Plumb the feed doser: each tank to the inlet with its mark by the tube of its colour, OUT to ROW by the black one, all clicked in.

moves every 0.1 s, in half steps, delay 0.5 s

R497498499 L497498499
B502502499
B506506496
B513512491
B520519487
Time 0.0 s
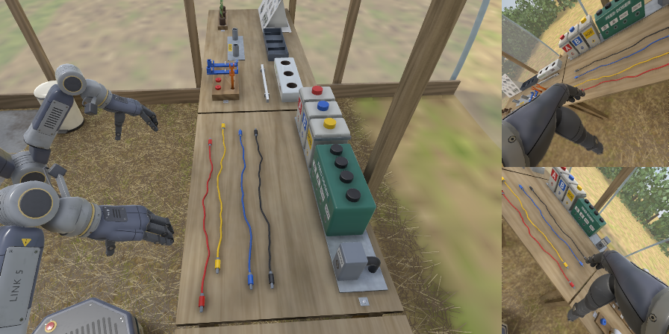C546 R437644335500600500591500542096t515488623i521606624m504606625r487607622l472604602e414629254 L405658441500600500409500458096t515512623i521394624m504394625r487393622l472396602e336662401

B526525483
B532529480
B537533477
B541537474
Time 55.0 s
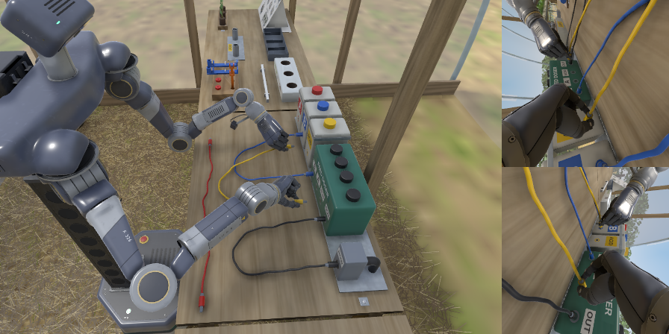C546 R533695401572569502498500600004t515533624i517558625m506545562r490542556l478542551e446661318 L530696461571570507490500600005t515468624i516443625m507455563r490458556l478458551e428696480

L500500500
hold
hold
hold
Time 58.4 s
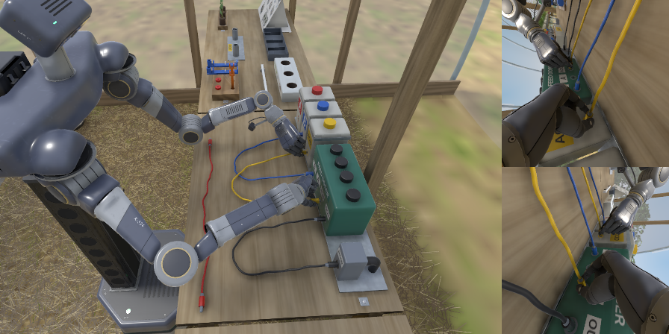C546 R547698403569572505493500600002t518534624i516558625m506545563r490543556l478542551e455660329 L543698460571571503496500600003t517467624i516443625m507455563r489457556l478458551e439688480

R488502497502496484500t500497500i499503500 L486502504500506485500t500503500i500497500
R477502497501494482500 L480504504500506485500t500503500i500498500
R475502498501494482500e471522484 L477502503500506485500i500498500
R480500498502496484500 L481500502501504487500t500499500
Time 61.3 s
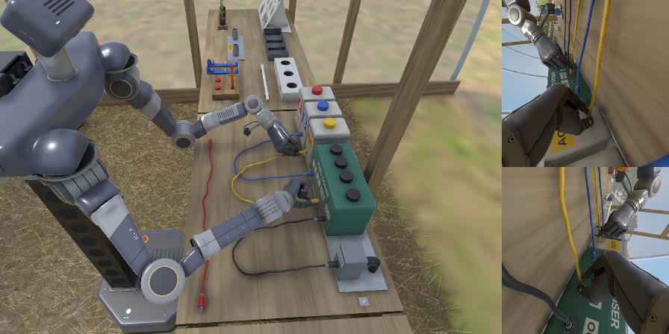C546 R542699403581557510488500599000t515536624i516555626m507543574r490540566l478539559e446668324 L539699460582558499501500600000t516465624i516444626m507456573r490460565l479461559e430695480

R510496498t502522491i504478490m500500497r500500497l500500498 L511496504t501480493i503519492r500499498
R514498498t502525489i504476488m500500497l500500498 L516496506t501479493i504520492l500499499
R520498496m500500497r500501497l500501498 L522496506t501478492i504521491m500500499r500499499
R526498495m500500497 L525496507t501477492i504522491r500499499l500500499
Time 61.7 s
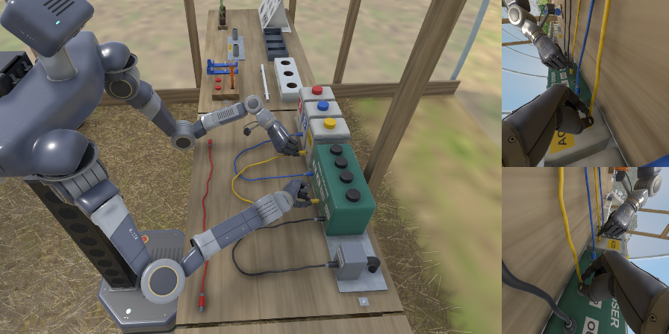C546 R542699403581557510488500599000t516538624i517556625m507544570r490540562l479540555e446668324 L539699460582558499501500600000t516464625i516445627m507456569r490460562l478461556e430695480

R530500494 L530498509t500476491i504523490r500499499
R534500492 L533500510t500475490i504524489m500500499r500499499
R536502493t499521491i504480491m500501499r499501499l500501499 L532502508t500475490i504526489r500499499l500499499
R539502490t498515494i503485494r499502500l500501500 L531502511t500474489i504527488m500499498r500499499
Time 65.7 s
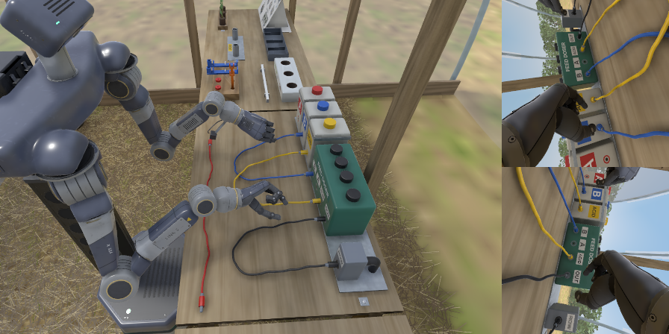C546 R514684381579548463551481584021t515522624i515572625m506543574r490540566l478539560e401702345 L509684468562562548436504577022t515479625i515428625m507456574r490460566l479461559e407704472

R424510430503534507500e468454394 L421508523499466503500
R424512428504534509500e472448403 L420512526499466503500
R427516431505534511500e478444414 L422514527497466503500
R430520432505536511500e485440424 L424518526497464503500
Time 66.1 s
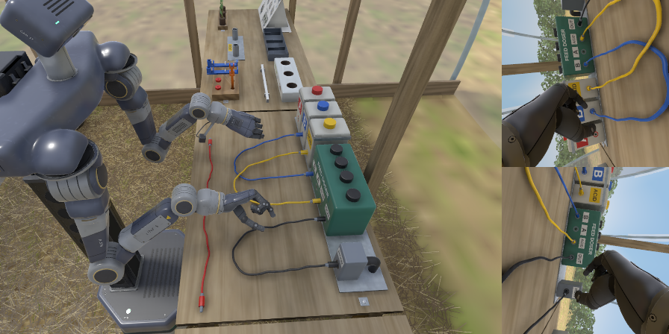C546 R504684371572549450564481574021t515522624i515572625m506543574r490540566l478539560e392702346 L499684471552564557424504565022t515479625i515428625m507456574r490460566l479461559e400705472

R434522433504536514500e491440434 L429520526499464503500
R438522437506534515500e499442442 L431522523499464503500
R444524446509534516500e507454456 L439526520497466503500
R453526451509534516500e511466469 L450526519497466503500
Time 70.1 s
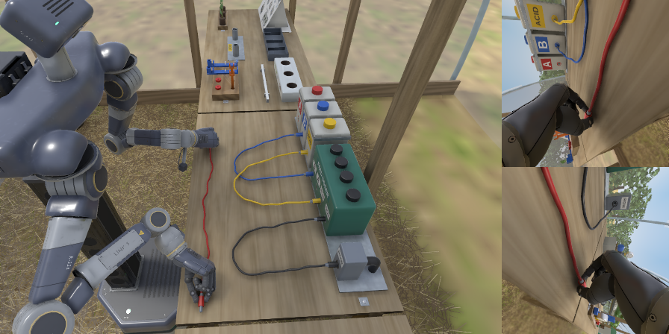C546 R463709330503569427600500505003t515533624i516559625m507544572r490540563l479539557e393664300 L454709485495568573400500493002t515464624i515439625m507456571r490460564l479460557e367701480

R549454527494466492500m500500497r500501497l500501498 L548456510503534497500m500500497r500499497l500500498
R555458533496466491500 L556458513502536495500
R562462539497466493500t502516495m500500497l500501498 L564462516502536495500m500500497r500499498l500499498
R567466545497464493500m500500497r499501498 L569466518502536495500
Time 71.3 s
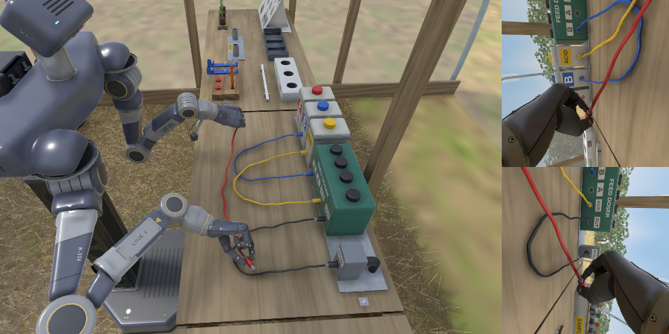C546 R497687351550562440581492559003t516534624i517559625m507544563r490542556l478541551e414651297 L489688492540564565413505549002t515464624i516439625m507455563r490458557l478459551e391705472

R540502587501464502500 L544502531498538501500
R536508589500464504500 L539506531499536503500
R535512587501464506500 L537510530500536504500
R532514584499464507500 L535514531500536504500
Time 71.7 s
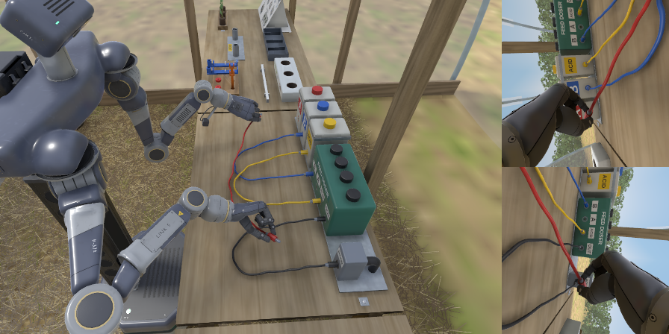C546 R512685368565562456561491579003t516534624i517559625m507545562r490543556l478542551e428646300 L504686498556565551429505571002t515464624i516439625m507455563r490458556l478458551e406704474

R530518581497464508500 L532518530502536504500
R529522577497464508500e563440556 L532520528502536506500
R530524570497464508500e563426571 L533524525502536506500
R531526563497466508500e560418585 L534526523502534506500
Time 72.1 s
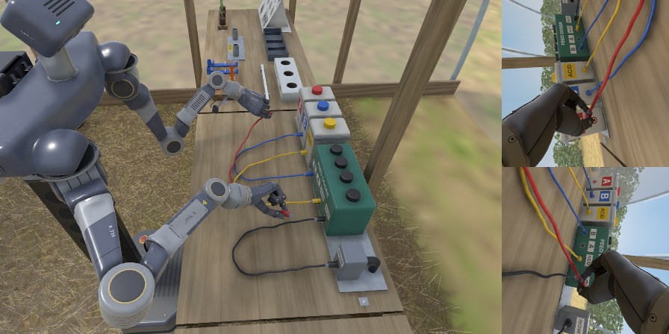C546 R521687388573564475538493592003t516534624i517559625m507545562r490543556l478542551e442640308 L514687504567566534452505587002t515464624i516439625m507455563r490458556l478458551e420700480

R530524550496470506500 L530526520502528506500
R527520538497476503500 L526522515503522503500
R522514525t503516494 L521518508503512501500
R513510516500496500500 L514512503501504502500
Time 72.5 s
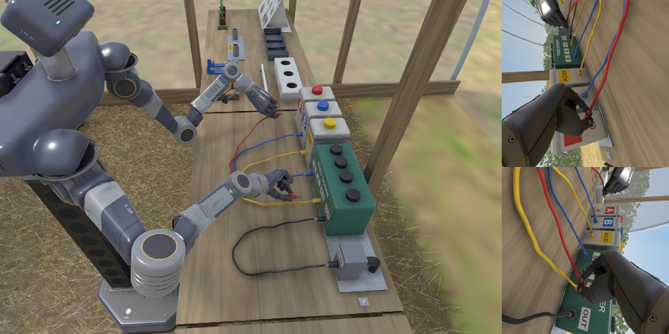C546 R528692406573568493512497599003t516534624i517559625m507545562r490543556l478542551e456627320 L522692510571568515477502597002t515464624i516439625m507455563r490458556l478458551e430692489

R506508508 L509506501
R502506504 L504502500
R500502500
hold
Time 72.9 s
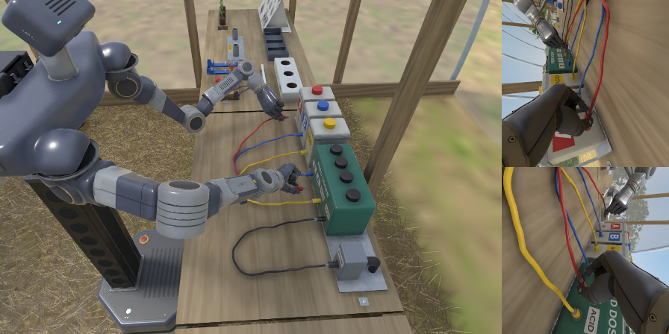C546 R535697416571570504495500600003t516534624i517559625m507545562r490543556l478542551e464614337 L529698513571570504494500600002t515464624i516439625m507455563r490458556l478458551e437686496

hold
hold
hold
hold
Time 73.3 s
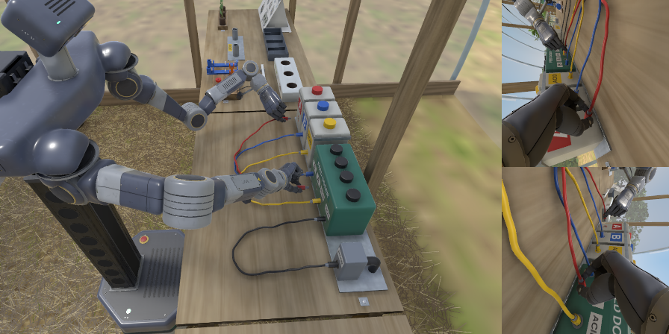C546 R536698418571570504495500600003t517534624i517559625m507545562r490543556l478542551e466615339 L531699513571571504494500600002t515464624i516439625m507455563r490458556l478458551e438684496

R497500497 L498498496
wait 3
R506498499 L508498499499502498500
R517498499500498500500 L519498498
R520498502500496500500 L523496499501502497500
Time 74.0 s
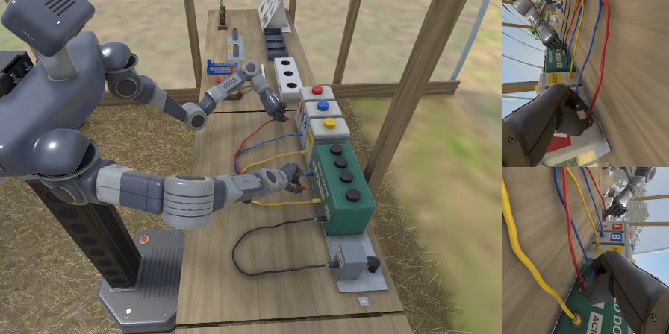C546 R536699417571570504495500600003t517534624i517559625m507545562r490543556l478542551e465615339 L531699513571571504494500600002t515464624i516439625m507455563r490458556l478458551e438685496

R516498502 L520498500502502499500
R509498501 L513498499
R504498500 L507496497500502500500
R504498498 L506496498
R506498498 L504496500
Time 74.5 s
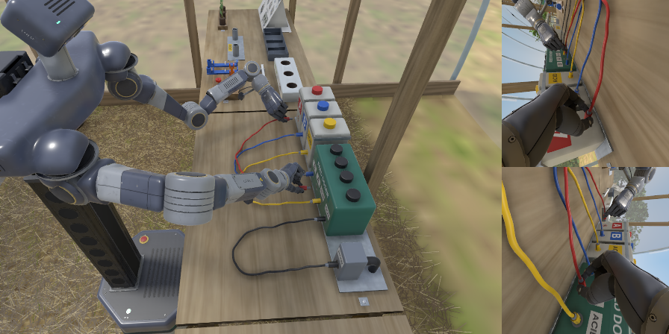C546 R539699417571570505494500600003t517534624i517559625m507545562r490543556l478542551e467613343 L534699513571570503495501600002t515464624i516439625m507455563r490458556l478458551e440682497

R506498499 L504498500
R506498499 L506500499
R506498498 L506498499
R504498498 L504496500
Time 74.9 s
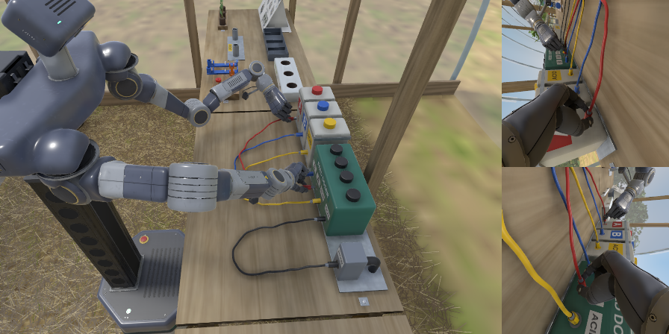C546 R542698418571570505493500600003t517534624i517559625m507545562r490543556l478542551e467612346 L537699513571570502497500600002t515464624i516439625m507455563r490458556l478458551e442680498

R503498497
hold
hold
R503500497t501519493i502479492 L501500497t502481493i503520493
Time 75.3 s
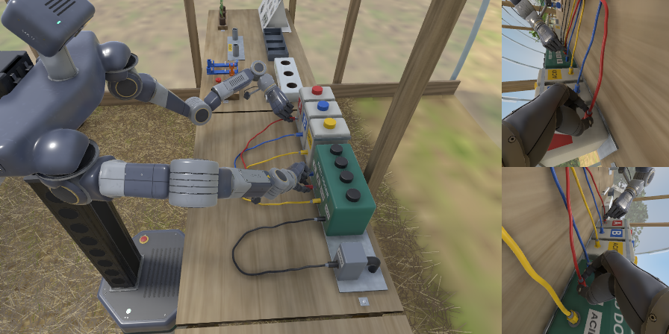C546 R543698418571570505493500600003t517534624i517559625m507545562r490543556l478542551e468612348 L539699513571570502497500600002t515464624i516439625m507455563r490458556l478458551e443679498

R507500495t503529487i505470485m500500501 L504500498t503471487i505529486r500499500
R512500493t503530486i506469484 L509498501t503469486i505530485
R518500490499500498500t503531486i507469484 L513498501t503469485i505530485
R522500491t502530486e504508509 L515500500
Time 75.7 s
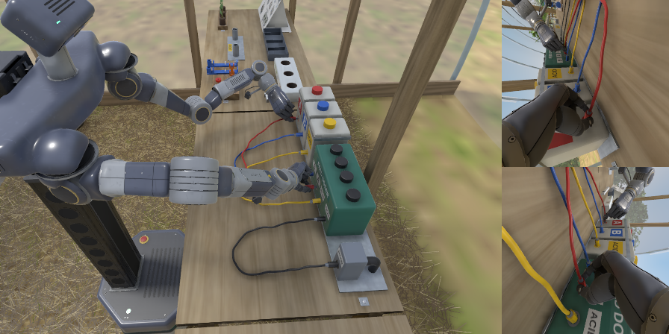C546 R544698418571570505493500600003t517534624i517559625m507545562r490543556l478542551e468611348 L539699513571570502497500600002t516464624i516439625m507455563r490458556l478458551e443678498

R520500491e503508507 L515498500
Re502504506 L511498500
hold
hold
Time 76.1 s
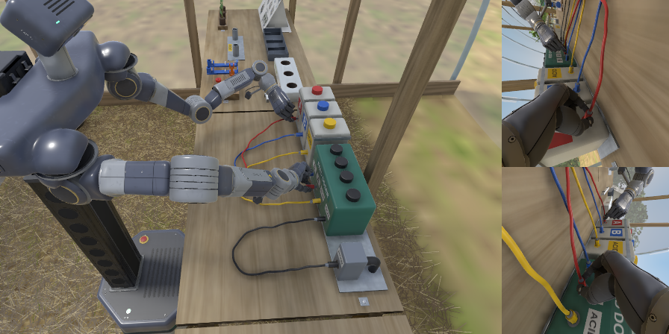C546 R545698418571570506492500600002t517535624i516559625m507545563r490543556l478542551e468612350 L540699513571570502497500600001t516463624i516439625m507455563r490457556l478458551e444677499

R515502489
Rt500523491i505475489 Lt501477491i503524490
R508500492t500508497i502491497 L504498500501500497500t500492497i501509497
R501500497498502496500t500499500i500501500 L497498499500500496500t499501500i499499500
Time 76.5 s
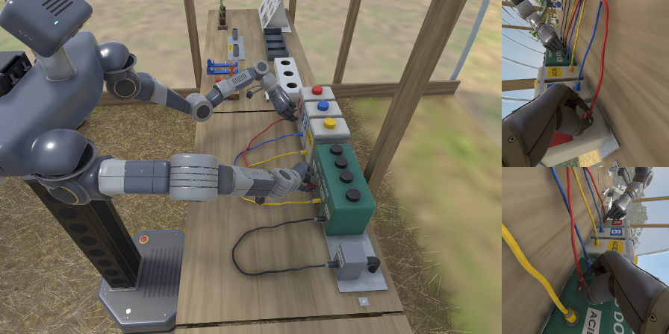C546 R546698418571570507491499600002t518535623i516559625m507545563r490543556l478542551e468612350 L541699513571570502497500600001t517463624i517439625m507455563r490457556l478458551e445676499

R497502497499500494500t500498500i500502500 L495500498499500494500t499502500i499498500
R490504498501498491500t500497500i499502500 L492500497500502489500t500502500
R481506497501496487500 L483500496500504485500i500499500
R474504496502496484500 L474502496500504485500
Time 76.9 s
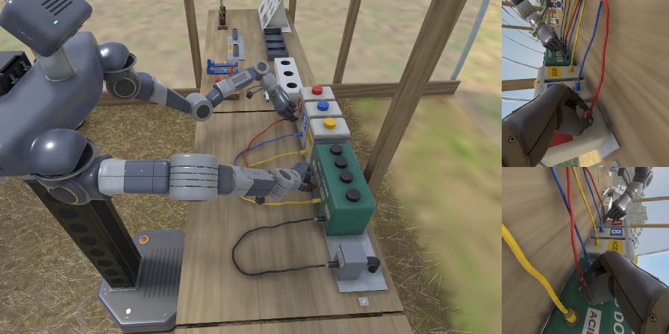C546 R546698418571570507491499600002t518535624i516559625m507545563r490543556l478542551e468612350 L541698513571570502497500600002t517463624i518439625m507455563r490457556l478458551e445676499

R474502496502496484500 L474502496500504485500
R480500498503496486500 L481500495501504487500i500502500
Rt499500500m500500502r500499502l500499501 L488500498501502493500
R496500500t498499501i500501500m500501504r500498504l500499504 Lt499503500i499501500m500501505r500502503l500501501
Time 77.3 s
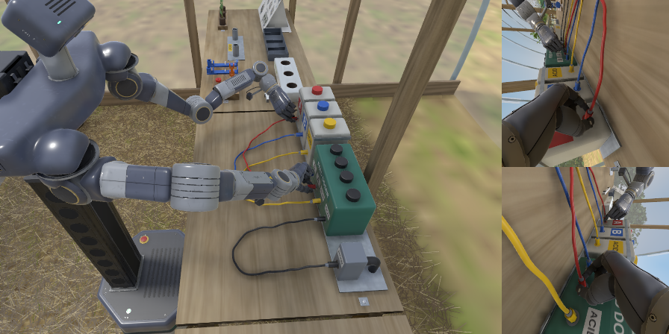C546 R545699418574567507491500600006t518532624i515562626m507545563r490543556l478542551e467618342 L540699513576565501498500600006t517466624i517437625m507455563r490457556l478458551e442680498

Rm500500505r500497505l500499503 Lm500501506r500501503l501502505
Rt498499501r500499506l501499505 Li499499500m499500506r500502507l500501504
R497498499t498503500i500495500m499499507r500499507l501499506 Lt499497500i500503500m499500508r500501508l501501507
R498496501501500497500t499505500l501499505 L499498498i500504500
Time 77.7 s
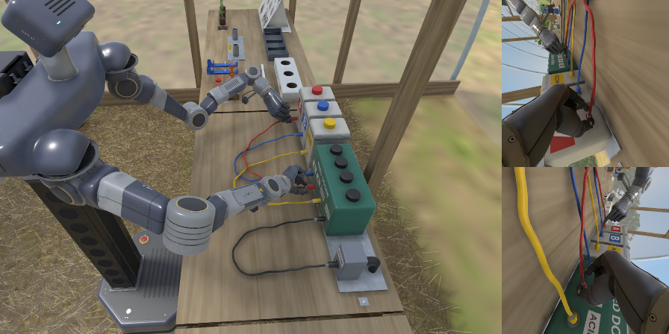C546 R541699418581558510488500599007t518531623i515563625m507545563r490543556l478542551e464630332 L536699512582557499501500600006t517466624i517437625m507455563r490457556l478458551e438685496

R501496502t499505500i500494500 L500500500499502498500i500505500
R501498502t500505500i501494500m500500502 Lt499497500i500505500m500500501
Rt500505500i501494500 L498500501500500500500t499497500i500505500
Rt500501500i501496500 Li499500500
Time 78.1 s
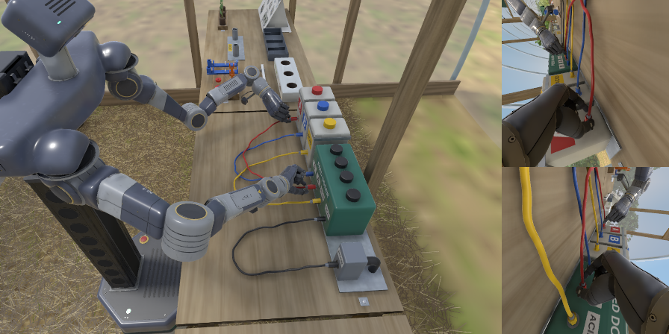C546 R541699418581558510488500599009t516530625i515564626m507545569r490540562l478540556e464630332 L536699513582557499501500600008t516469624i516437625m506456569r490459561l478460555e438685496

Rt501510497i502490496m500500499r500500499l500500499 Lt500496500
Rt502522492i504478491m500500497r500500497l500500497 L500498500t500496499i501508498r500500499
Rl501500497 Lt502487495i503518493m500500497r500500497l500500498
Rt501514495i503486495m500500497r500500497 Lt503478491i505527489
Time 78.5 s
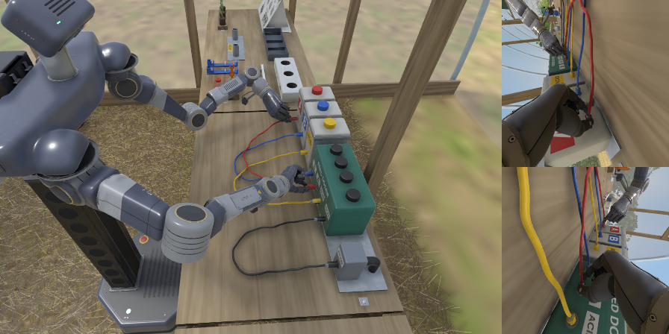C546 R541699418581557510488500599000t515535625i516557626m506544574r490540566l479539560e464631332 L536699513582557498502500600001t515465624i516442626m506456574r490459566l479461560e438684496

Rm500500497r500500497l501501497 Lt503476489i505527487m500500497r500500497l501500497
R501498497m500500497r500500497 L500498500i505526488m500500497r500500497
R503498497m500500497r500500497 L502496499m500500497l501499497
R508500494t500514496i501486495m500500497r500500497l500500498 L506496499t502476490m500500497r500500497
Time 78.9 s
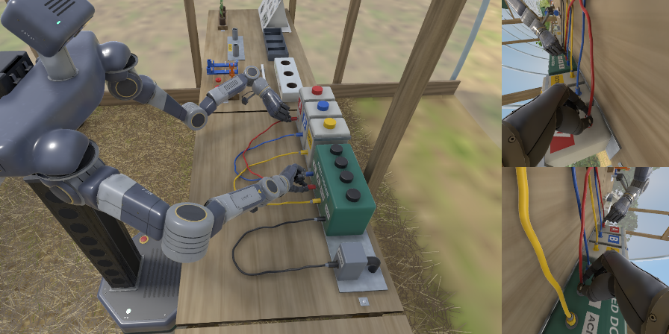C546 R541699418581557510488500599000t515537625i516555626m506544572r490540564l479539557e464631332 L536699513582557498502500600000t515463624i516444626m506456574r490459565l479461559e438684496

R515500494t500516495i501483494m500500497l500500498 L513496499m500500497l500500498
R520498491499500498500t501519493i502481492m500500497r500501497l500500498 L518496501m500500497r500499497l500500498
R528500490t501521492i504478491m500500497l500501498 L522498501
R534502488t501523491i505475489 L525498502m500500497r500499497l500499498
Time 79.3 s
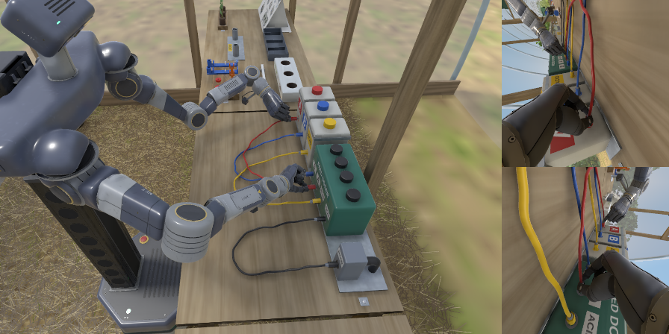C546 R541699418581557510488500599000t516537625i518555626m506544568r490540560l479540554e464631332 L536699513582557498502500600000t516463624i516445626m506456569r490459562l479460556e439684496

R538502486t501525489i505473487m500501498r499501499 L529500503
R534502488t501527488i506472486l500501499 L532500504
R539502485r499502499 L533500505m500499498r500499499l500499499
R541504484t500526489 L531500506
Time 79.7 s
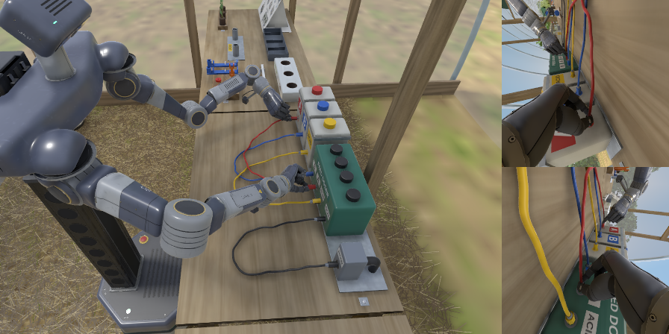C546 R542698418581557512486499599000t517538625i516556626m506544565r490541557l479540552e465629334 L537699513582557498502500600000t516463624i517445626m506456566r490459559l479460553e440682497

R543504484
L531502506
R539506485 L528502505
R529506487 L521502504
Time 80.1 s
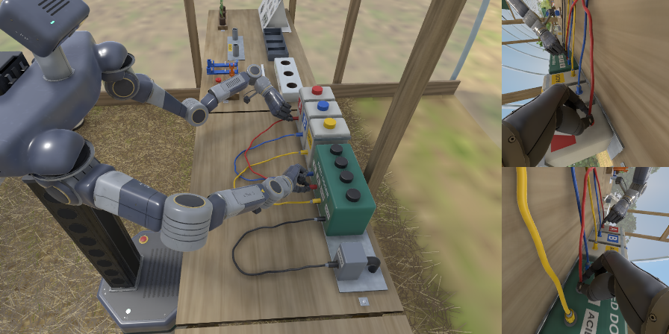C546 R543698418581557513485499599000t518538624i516556626m506545563r490542556l478542551e466627336 L538698513582558497503500600000t517462624i517445626m506456564r490458557l478459552e441681498

R518506492 L512504502
R507506495 L502504499
R497504497 L495504498
R495504498 L495502498
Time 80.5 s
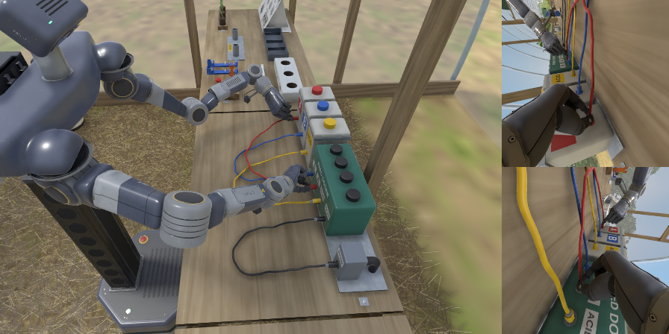C546 R543698418581557513485499599000t519538624i516556626m506545563r490543556l478542550e466627337 L538698513582558497503500600000t518462624i517444626m506455563r490458556l478458551e442680498

R493504499 L493502499
R493502499
L495500498
hold
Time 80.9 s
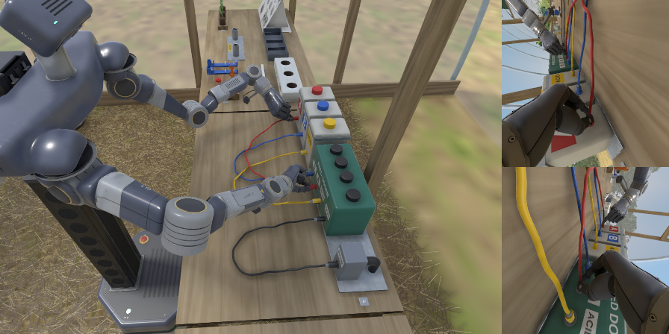C546 R543698418582557511487500599000t518538624i516555626m506545563r490543556l478542550e465629333 L538699513582557498502500600000t517462624i516445626m506455562r490458556l478458551e440683497

hold
hold
hold
hold
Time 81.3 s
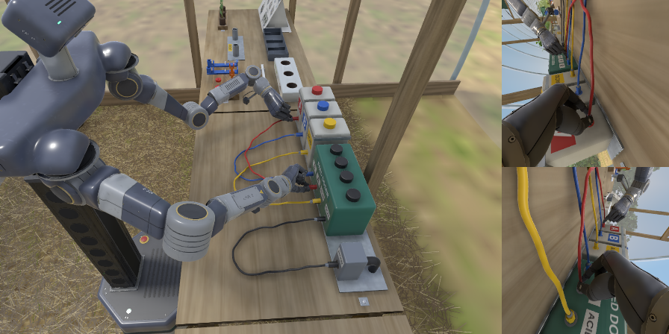C546 R543698418582556510487500599000t517538624i516555626m506545563r490543556l478542550e464630332 L538699513582557499502500600000t516462624i516445626m506455562r490458556l478458551e439684496

Re505492507
hold
Ri505472487 Lr499499499
R491500499t500515494i503483493m500500502r500500502l500499501 L491498499t501486494i503516493m500500502r500500501l501501501
R489498500t498491500i500508500m500498506r500499504l501498505 L488496498t500509500i500492500m500501504r500503503l501501504
